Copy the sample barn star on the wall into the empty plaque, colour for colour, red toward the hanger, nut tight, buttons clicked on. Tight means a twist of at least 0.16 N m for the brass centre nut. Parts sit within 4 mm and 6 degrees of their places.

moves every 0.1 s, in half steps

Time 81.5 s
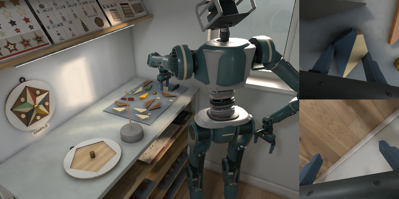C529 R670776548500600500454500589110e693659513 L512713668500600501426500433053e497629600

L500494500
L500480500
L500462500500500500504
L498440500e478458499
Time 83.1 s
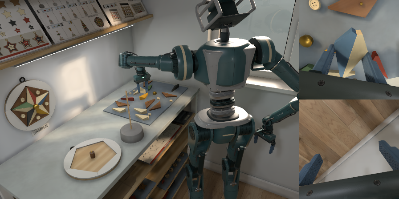C529 R670776548500600500454500589110e693659513 L469696628501600501411501455052e456613560

L406496417498516502500
L408496415498516500500
L410498413500516500500
L415498409500516500500
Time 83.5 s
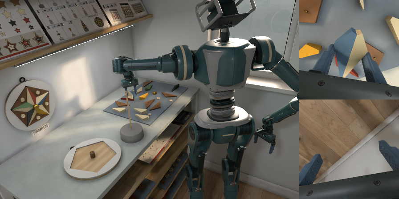C529 R670776548500600500454500589110e693659513 L449696610501600501406501466052e451613540

L419498404498518500500
L423498402498518502500
L425498402500516502500
L427498400500516500500e512504423
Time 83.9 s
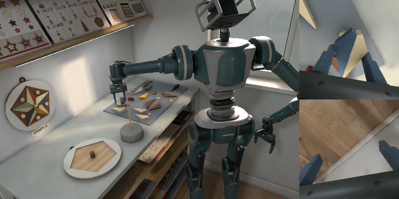C529 R670776548500600500454500589110e693659513 L432695589500600501402500479052e452613522

L431498394498516500500e516510427
L444500391498518500500e520510425
L452502385500518500500
L456504384500516500500
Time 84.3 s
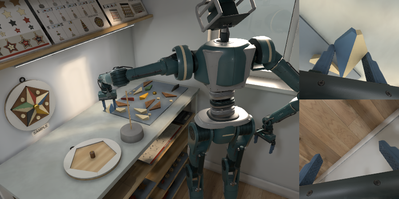C529 R670776548500600500454500589110e693659513 L420696565501600501400501492052e456614505

L458504382498516502500
L462502382498518502500e531504438
L470504380500518500500e535506438
L482506377500516500500e537506440
